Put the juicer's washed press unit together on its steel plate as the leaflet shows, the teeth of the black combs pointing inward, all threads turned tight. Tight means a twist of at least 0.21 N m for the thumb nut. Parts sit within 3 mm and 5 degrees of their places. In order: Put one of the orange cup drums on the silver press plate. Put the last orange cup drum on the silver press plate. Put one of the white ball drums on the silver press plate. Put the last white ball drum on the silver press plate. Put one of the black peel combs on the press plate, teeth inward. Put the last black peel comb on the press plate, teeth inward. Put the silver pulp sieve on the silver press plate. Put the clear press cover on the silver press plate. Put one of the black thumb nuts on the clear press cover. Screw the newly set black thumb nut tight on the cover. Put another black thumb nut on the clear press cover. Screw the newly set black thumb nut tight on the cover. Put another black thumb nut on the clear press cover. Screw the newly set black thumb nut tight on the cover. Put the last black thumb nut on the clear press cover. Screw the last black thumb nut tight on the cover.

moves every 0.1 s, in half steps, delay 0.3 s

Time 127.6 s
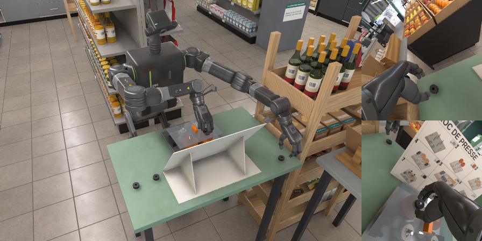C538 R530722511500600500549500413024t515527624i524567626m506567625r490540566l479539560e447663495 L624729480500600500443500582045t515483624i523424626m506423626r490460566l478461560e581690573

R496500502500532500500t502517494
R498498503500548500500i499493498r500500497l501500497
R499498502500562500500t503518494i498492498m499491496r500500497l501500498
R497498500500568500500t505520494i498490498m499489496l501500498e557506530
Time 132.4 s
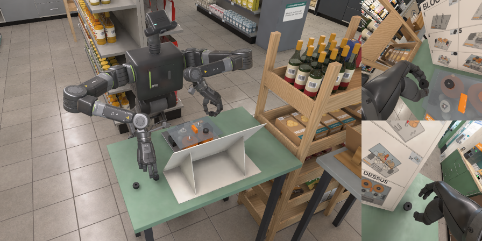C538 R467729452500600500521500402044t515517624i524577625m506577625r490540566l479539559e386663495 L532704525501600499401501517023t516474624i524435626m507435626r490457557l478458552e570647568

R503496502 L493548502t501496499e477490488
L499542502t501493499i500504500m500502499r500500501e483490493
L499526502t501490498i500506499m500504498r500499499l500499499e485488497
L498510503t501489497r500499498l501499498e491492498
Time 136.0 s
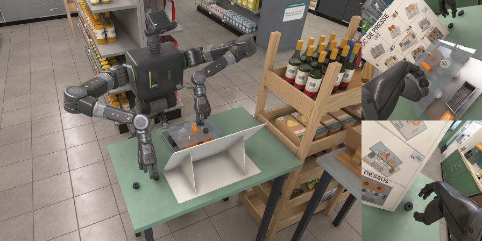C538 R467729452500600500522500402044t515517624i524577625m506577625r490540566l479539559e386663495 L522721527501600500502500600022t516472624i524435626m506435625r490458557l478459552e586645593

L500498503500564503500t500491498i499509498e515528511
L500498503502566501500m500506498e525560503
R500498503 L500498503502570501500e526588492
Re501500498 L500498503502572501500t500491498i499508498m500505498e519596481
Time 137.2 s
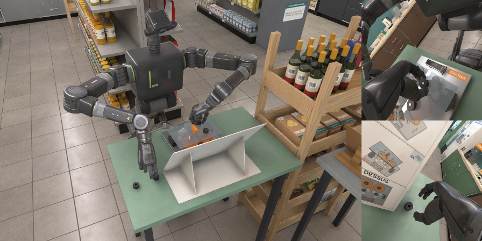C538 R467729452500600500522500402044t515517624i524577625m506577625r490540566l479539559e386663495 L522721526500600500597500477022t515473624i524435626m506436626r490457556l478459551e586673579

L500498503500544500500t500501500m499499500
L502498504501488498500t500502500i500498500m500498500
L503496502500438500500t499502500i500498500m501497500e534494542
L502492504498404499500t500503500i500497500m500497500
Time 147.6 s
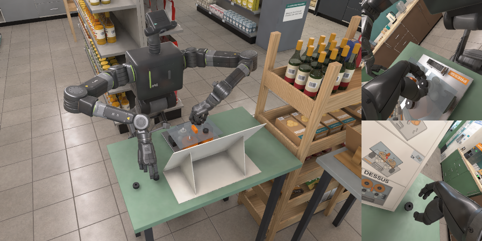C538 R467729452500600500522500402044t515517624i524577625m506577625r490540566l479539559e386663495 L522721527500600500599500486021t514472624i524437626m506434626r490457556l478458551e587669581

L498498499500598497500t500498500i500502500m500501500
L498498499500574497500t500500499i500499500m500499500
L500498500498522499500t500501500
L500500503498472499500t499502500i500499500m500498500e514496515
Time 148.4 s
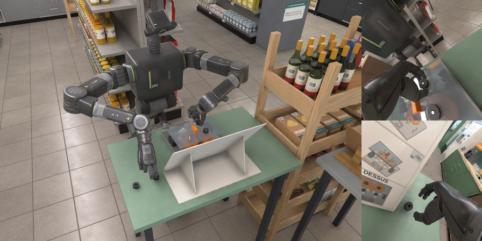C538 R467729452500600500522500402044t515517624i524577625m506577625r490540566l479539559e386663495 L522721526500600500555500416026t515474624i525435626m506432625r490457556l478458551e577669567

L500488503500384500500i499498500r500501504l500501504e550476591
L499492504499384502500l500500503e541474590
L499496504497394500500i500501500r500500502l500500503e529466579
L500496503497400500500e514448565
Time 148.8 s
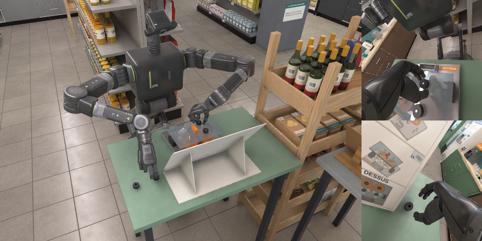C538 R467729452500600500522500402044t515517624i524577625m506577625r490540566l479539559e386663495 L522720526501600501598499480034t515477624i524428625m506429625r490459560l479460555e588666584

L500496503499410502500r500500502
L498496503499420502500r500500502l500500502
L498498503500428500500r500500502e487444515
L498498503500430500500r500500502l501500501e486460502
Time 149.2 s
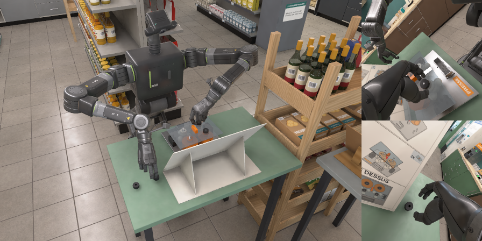C538 R467729452500600500522500402044t515517624i524577625m506577625r490540566l479539559e386663495 L522719527500600500586500551034t515478624i524429625m507429625r490459563l478460558e592657598

L498500503500428500500e492486491
L499498502500424500500r500501501
L500498500500420500500
L498498499500412500500
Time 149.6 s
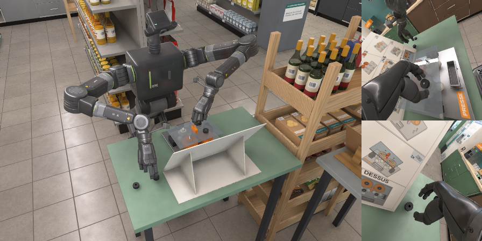C538 R467729452500600500522500402044t515517624i524577625m506577625r490540566l479539559e386663495 L522719527500600500556500583034t515478624i524429625m506429625r490459565l478461559e590650600

L497502500500404500500e457474424
L497506500498394499500
L497508500498388499500e424474394
L497506500500384500500e417482397
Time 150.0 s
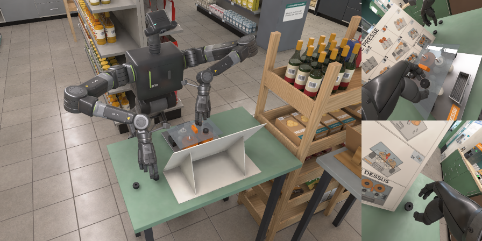C538 R467729452500600500522500402044t515517624i524577625m506577625r490540566l479539559e386663495 L522720527500600501504499600034t515478624i524429625m506429625r490460566l479461559e587649593

L499502502500382500500t500499500i500501500m500501500
L500500503501398498500t500495500i500505500m500505500
L500500503501418498500e447500451
L500498503503450500500t500495500i500505500m500505500
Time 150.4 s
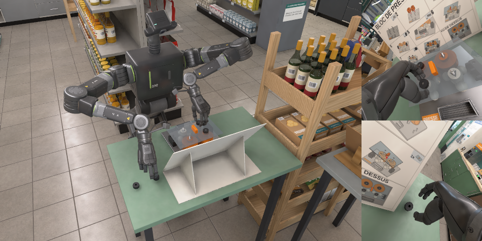C538 R467729452500600500522500402044t515517624i524577625m506577625r490540566l479539559e386663495 L522721526499600500427500568034t515478624i524429625m506429625r490460566l479461559e570644569

L500498503500478500500t500499500i500501500m500501500
Lt501489497i499505498m500506497r500500499l500500499
Lt502479493i499510497m499511495r500500497l500500497
Lt503477492i498511497m499512495
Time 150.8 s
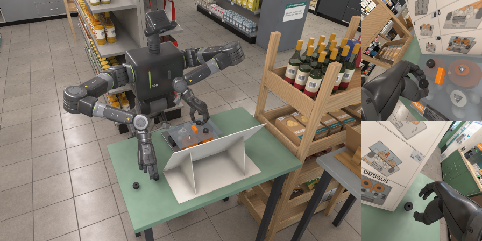C538 R467729452500600500522500402044t515517624i524577625m506577625r490540566l479539559e386663495 L522721526500600500403500526025t515473624i524434625m506433626r490460566l479461559e563644563

L500498503502508501500t502477492i498511497m499513495r500500497
L502498504502530501500i498511497r500500497l501499498
L502498504500556500500t502479493m500512496l501499498
L501498506500586500500t501480493i499510497m500511496r500500497l501499498
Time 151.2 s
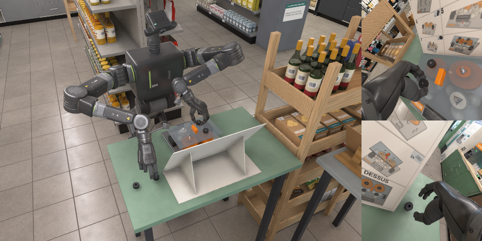C538 R467729452500600500522500402044t515517624i524577625m506577625r490540566l479539559e386663495 L522721526500600500403500525021t515470624i524435625m506434625r490460563l479460557e563644563

L501498506500606500500t500481494m500510497r500500497l500500498e571504572
L502498504499614502500t499483495i499508498m500509497l500500498
L502498504499616502500t499484495r500499498l500500498e583524603
L502498504500614500500t499486496i499507498m500508497l500499498
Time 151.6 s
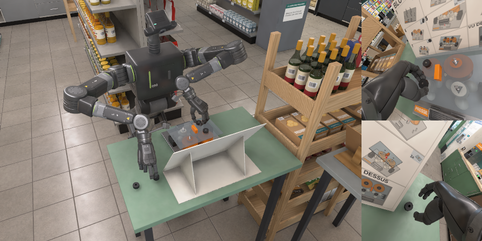C538 R467729452500600500522500402044t515517624i524577625m506577625r490540566l479539559e386663495 L522721527500600501424500565020t516470624i523435625m506435625r490460560l479459554e573644572

L502498504500608500500m500507497r499499498e553512594
L502500504499596502500t498487496i499507498r499499499
L502500504499582502500e519500551
L503500502500574503500m500508497r500498499
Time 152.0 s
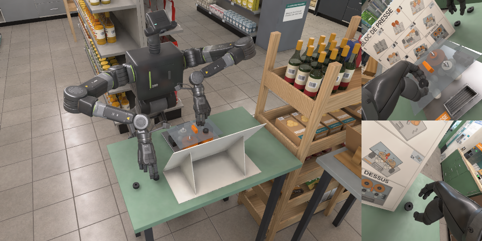C538 R467729452500600500522500402044t515517624i524577625m506577625r490540566l479539559e386663495 L522721527501600501493499600021t516471624i523435625m506434625r491459558l479459552e586648591

L503498502502570501500t499486496i499508498m500509497
L502498501499566502500t500485496m500510497e515538506
L502498501499566502500e519570494
L503498500500572503500t500484495e520588483
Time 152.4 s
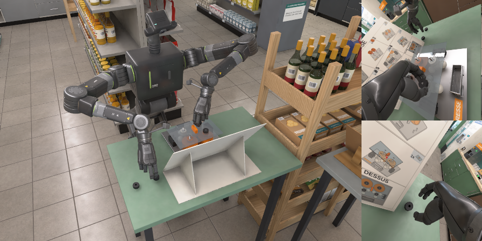C538 R467729452500600500522500402044t515517624i524577625m506577625r490540566l479539559e386663495 L522721527501600500549499587021t515470624i523435625m506434625r490458556l478459551e589649599

L502498501500584500500e508594466
L500500503500594500500t497487496m500507497
L498500503501606498500t494489496m501505497
L500500500501614498500t496490497i499507498m500507497
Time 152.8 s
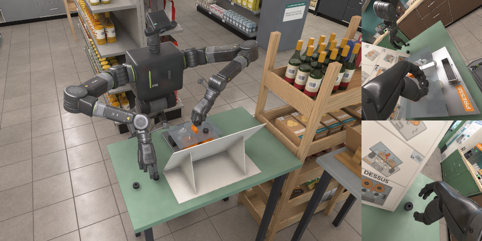C538 R467729452500600500522500402044t515517624i524577625m506577625r490540566l479539559e386663495 L522721526500600500584500555021t518471624i524434625m506436626r490457556l478459551e593664596

L500500500500618500500e453516406
L500498500500616500500t499487496m500508497
L500498500498618499500t500485496i499506498e436490408
L498498499498614499500t500489497i500505499m500506498
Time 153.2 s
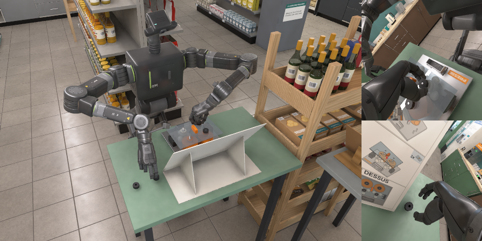C538 R467729452500600500522500402044t515517624i524577625m506577625r490540566l479539559e386663495 L522721527500600500599500484021t514471624i523435625m506434625r490457556l478459551e587673581

L497498500498598499500t500496499i500502499m500502499e443486436
L499498502500570497500t500501500i500499500m500499500
L499498502500518497500t499501500i499498500m500498500
L500498503500466497500t499501500i499498500m500497500
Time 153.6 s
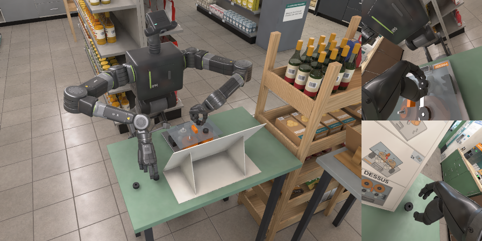C538 R467729452500600500522500402044t515517624i524577625m506577625r490540566l479539559e386663495 L522721526499600500558501419022t515471624i524435625m507434625r490457556l478459551e576672565

L503498502498420499500t498502500i500498500m500497500e543498546
L503496502498396499500t499503500i500497500m500497500
L503492502498384499500i500497500e560488581
L502488504500384500500r500501502l500501502e556484589
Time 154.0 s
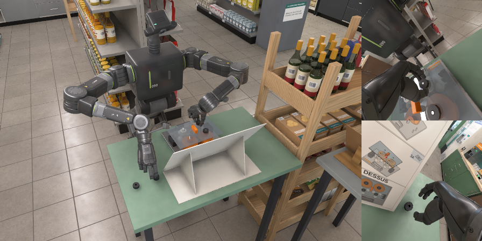C538 R467729452500600500522500402044t515517624i524577625m506577625r490540566l479539559e386663495 L522721526500600500556501417027t515474624i523433625m507432625r490457556l478459551e577671567

L502488504500384500500t501501500r500503503l500501504e550478591
L500492503498384499500r500502506l500501503e542474591
L500496503497392500500t501501500r500501504l501501505e529468579
L498496503497400500500e516450566
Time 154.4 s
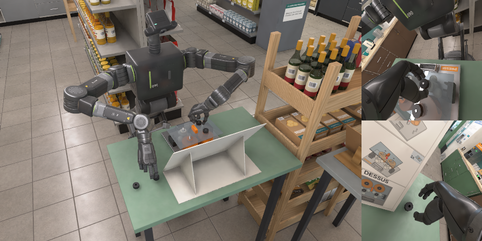C538 R467729452500600500522500402044t515517624i524577625m506577625r490540566l479539559e386663495 L522720527500600501598500481032t514476624i523430625m507429625r490458557l478459552e588668584

L498496503499410502500r500500502l501501504
L498496503499420502500r500500502l500500502
L499500502500424500500r500500502e492454514
L499500502500424500500r500500502l500500501
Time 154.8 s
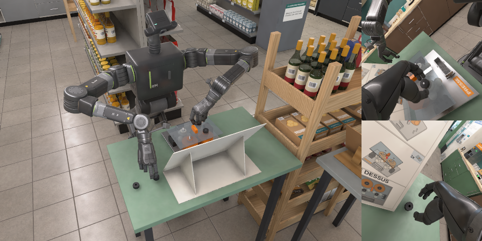C538 R467729452500600500522500402044t515517624i524577625m506577625r490540566l479539559e386663495 L522719527501600500586499552032t515477624i523430625m507430625r490460562l479460558e592660598

L498498503500424500500i500499500r500500502e495502486
L498498503500420500500e501536471
L500498500500414500500e497548450
L501502498499402502500
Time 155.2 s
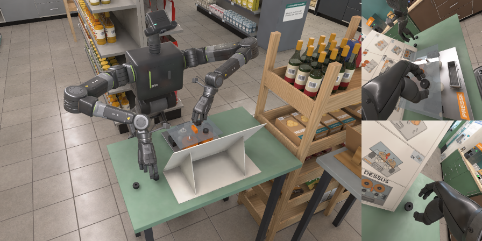C538 R467729452500600500522500402044t515517624i524577625m506577625r490540566l479539559e386663495 L522720527501600500547499588033t515477624i523430625m507429625r490460565l479461559e591654599

L498504499499392502500
L497506500498386499500e433478389
L497508500501384498500t500496500i500503500m500504500e419470388
L499504502501382498500i500504500m500505500e410462399
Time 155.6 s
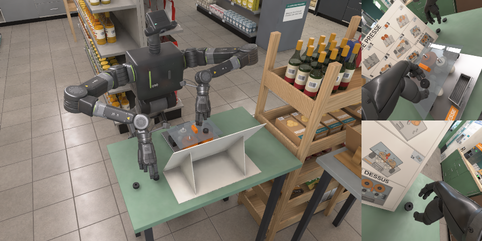C538 R467729452500600500522500402044t515517624i524577625m506577625r490540566l479539559e386663495 L522720527499600501486499599033t515477624i523429625m507429625r490460566l479461560e587659586

L499500502501392498500t500496500m500505500e407438424
L500498503502410497500t500496500i500504500m500504500e412422450
L500496503501444498500i500504500m499500500
L499498504500498500500t501493498i500502499m499504498l500500499e489478502
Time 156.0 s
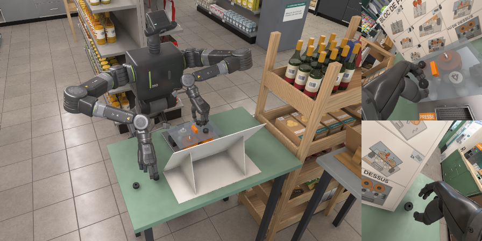C538 R467729452500600500522500402044t515517624i524577625m506577625r490540566l479539559e386663495 L522721526499600499420499559027t515474624i523432625m507433625r490460566l479461560e571652566

L502498504500548500500t502484495i499507498m499511496r500500497l500500497e523488527
L504498505500588500500t502478492i499511496m500515494l501500497
L504498505500606500500t500483495i499508498m500511496r500500497e578518572
L502498504500614500500t499483494r500500497l501499498
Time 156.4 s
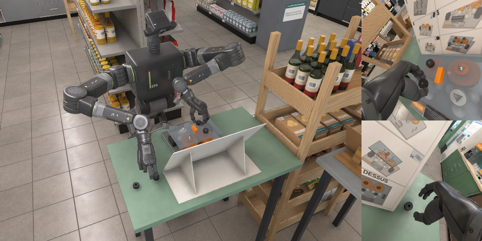C538 R467729452500600500522500402044t515517624i524577625m506577625r490540566l479539559e386663495 L521722526500600500406500534023t515471624i524434625m506432626r490460566l479461560e565645564

L502498504500616500500t499481494i499508498m500511496l501500498
L502498504500612500500t499479493i499509497m500512495r500500497l500500498e571530602
L502498504499608502500t498480493m500511495r500500497l500500498
L502498504499596502500t498482494i498508498l500500498e535518573
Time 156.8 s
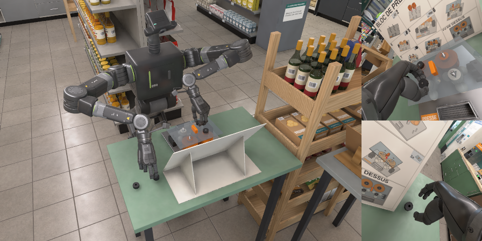C538 R467729452500600500522500402044t515517624i524577625m506577625r490540566l479539559e386663495 L522722527500600501448499585021t517470624i524435625m506435625r490460562l479460556e578647577

L503498502499584502500t498483494m499511496r500499497l500499498
L503498502500578500500t499484495i499507498l500499498
L503498502499572502500
L503498500499570502500m500511496r499499499l500499499
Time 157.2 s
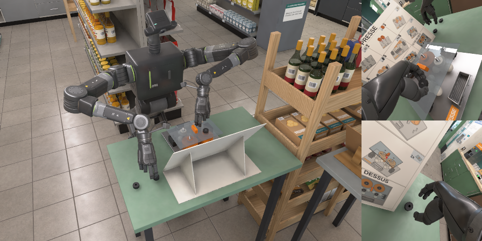C538 R467729452500600500522500402044t515517624i524577625m506577625r490540566l479539559e386663495 L522722527500600501518499598020t516470624i524435625m507434625r490460559l479460554e589652595

L503498500499570502500t498485495l500499499e512554494
L503498500499576502500
L502498501502584501500m500509496r500498499
L499498502500594500500
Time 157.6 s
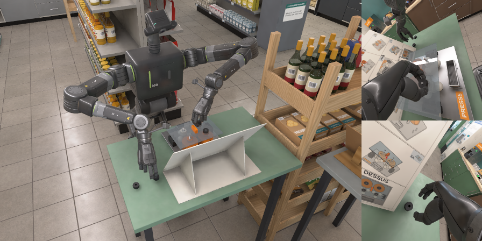C538 R467729452500600500522500402044t515517624i524577625m506577625r490540566l479539559e386663495 L522722527501600500569499572021t516470624i524435625m506434625r490459557l478459551e592657598

L497500500501604498500t493486495i498510497
L498498499501612498500
L498498499501618498500t497483495m500512496e453520406
L498498499500616500500t499481494m500512495
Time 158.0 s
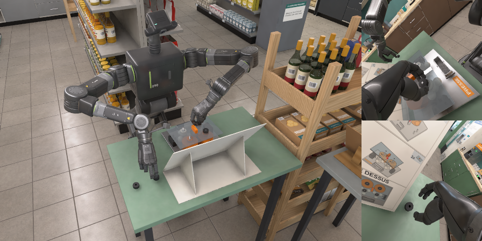C538 R467729452500600500522500402044t515517624i524577625m506577625r490540566l479539559e386663495 L523722527500600499598500522021t516470623i524434625m506434625r490457556l478458551e591668590

L498498499500618500500t499480493i499508498e438502409
L498498499501614498500t499486496i499506499m500509497
L497496500501594498500t500496499i500501500m500502500
L497498500501570498500t500501500i500499500m500499500e458494456
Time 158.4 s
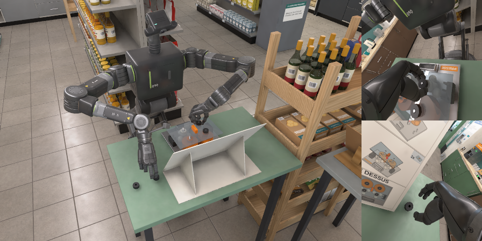C538 R467729452500600500522500402044t515517624i524577625m506577625r490540566l479539559e386663495 L523722527500600499583500445021t515470624i523435624m506434625r490457556l478458551e581671572

L499498502500538500500t499501500i500499500m500498500
Lt498501500i500498500m500497500
L500498503500502497500t498502500i500498500m500497500
Li500498500
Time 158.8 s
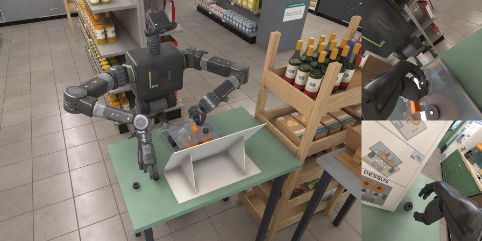C538 R467729452500600500522500402044t515517624i524577625m506577625r490540566l479539559e386663495 L522722526499600500538500407024t517472624i523434625m506433625r490457556l478458551e573671563

Lt498502500i500499500
L500498503500494500500i500501500
L500498503500484500500i500501500m500499500r500501501l500501501
L500498503500468500500t500501500i500499500r500501502
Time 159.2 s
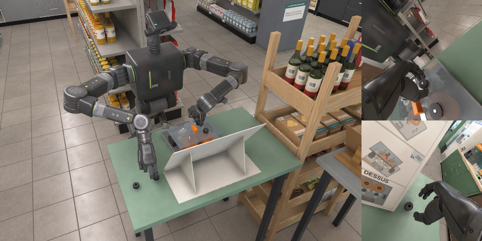C538 R467729452500600500522500402044t515517624i524577625m506577625r490540566l479539559e386663495 L522722526500600500535500406029t515474624i523432625m506430625r490457556l478458551e572670562

L502500504500450500500t501502500i500498500r500502506l501502505
L502498504499426502500i500497500r500501504l501501504e541502545
L502494504497400500500r500501507
L503490502498386499500l501501503e560486584
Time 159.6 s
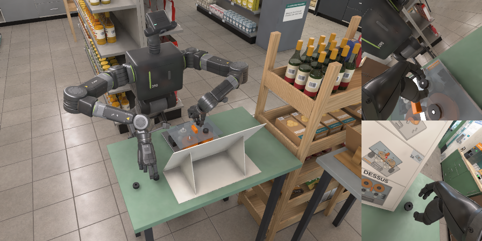C538 R467729452500600500522500402044t515517624i524577625m506577625r490540566l479539559e386663495 L522722526500600500546500411030t514476624i523432625m506429625r490458557l478459552e574671564

L502488504500382500500r500501504e557482591
L502488504499378502500l500501503e550474597
L500492503499378502500r500500501
L500494503499388502500
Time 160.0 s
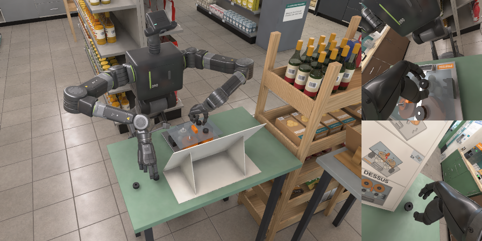C538 R467729452500600500522500402044t515517624i524577625m506577625r490540566l479539559e386663495 L522721526501600500589499455033t515477624i523429625m506429625r490459564l479460556e584670576

L498496503499404502500e512450558
L498496503497418500500
L500498500498422499500
L499500502500424500500
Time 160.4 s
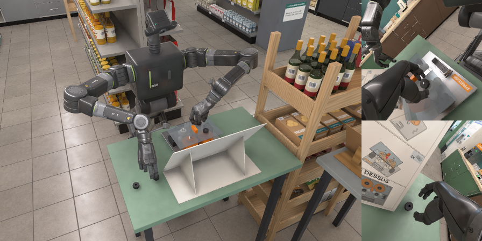C538 R467729452500600500522500402044t515517624i524577625m506577625r490540566l479539559e386663495 L523720527500600501590499543033t515477624i523429625m506429625r490460566l478461559e592662596

L498498503500426500500e494476501
L498498503500424500500
L499498502500420500500
L498498499499416502500
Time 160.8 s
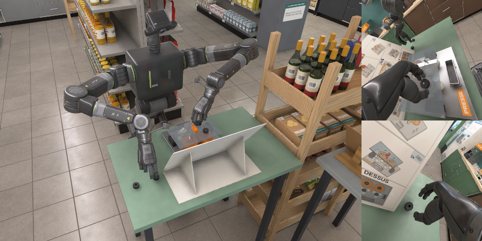C538 R467729452500600500522500402044t515517624i524577625m506577625r490540566l479539559e386663495 L522720527501600500556500583033t515477624i523429625m506429625r490460566l478461559e591653599

L498500499499406502500
L497506500500396500500
L497506500501388498500e429476391
L497506500501382498500
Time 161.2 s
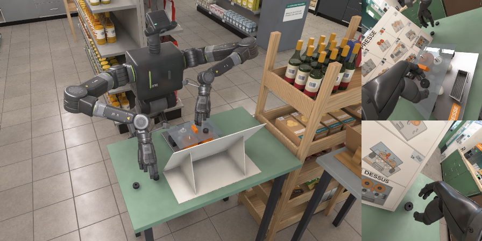C538 R467729452500600500522500402044t515517624i524577625m506577625r490540566l479539559e386663495 L522720527500600500502500600033t515477624i523429625m506429625r490460566l478461559e587651591

L499504502500380497500t500496500i500504500m500505500e413486399
L499502502501378498500e413482416
L499500502501388498500t500496500m500505500e415464440
L500498503500406500500t500497500i500503500m500503500e426458463
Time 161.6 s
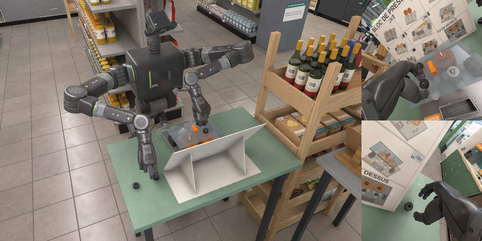C538 R467729452500600500522500402044t515517624i524577625m506577625r490540566l479539559e386663495 L522721527499600500431500573033t515477624i523429625m506429625r490460566l478461559e573648570

L499498504500446500500i500500501m500502499
L499498504502502501500t501488497i499505499m500507497r500500498l500499499
L501500506502554501500t502478493i499510497m499513495r500500497l501499497
L501498506500590500500t502477491i499511496m499514494
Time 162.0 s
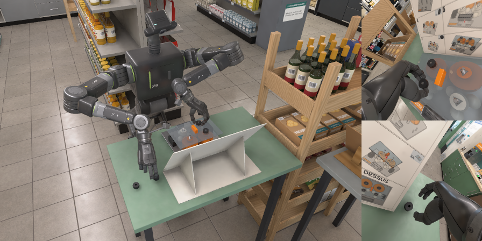C538 R467729452500600500522500402044t515517624i524577625m506577625r490540566l479539559e386663495 L522722526500600499401500510025t515473624i524434625m506433626r490460566l478461559e559642561

L501498506500608500500t500477492i499512497m500514495r500500497l501499497
L502498504500614500500t498478492i499511497m500513495r500500497
L502498504500618500500t497479493l500500498
L500498503499618502500t495481493i499510497m500511496r500500497l500500498e586524603
